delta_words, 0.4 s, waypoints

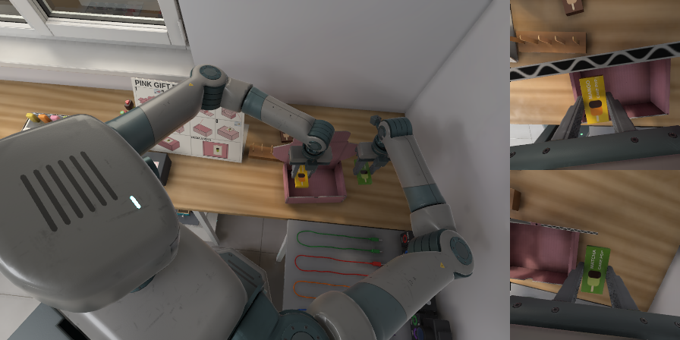R 387 929 437, 1 100 0, 100 -1 3, 45. L 166 943 431, -5 100 0, 100 5 2, 45. Base. Camera 1056, 0 90 43, 100 0 0

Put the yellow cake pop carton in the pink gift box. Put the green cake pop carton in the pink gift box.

R up 1 tipaway 0 close 1 L left 1 down 72 away 2 tipaway 0 close 2 B501500500
